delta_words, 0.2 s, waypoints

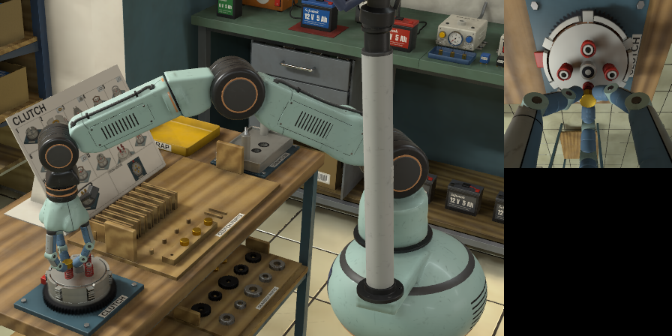R -340 939 1404, 0 100 0, 52 0 -85, 15, tips 0 -15 146, 14 6 146, -14 9 147. Base. Camera 1049, 1 46 89, 100 -3 0

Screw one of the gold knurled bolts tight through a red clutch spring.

R right 0 cw 56 close 14t500513494i484493490m516489490 B500500500
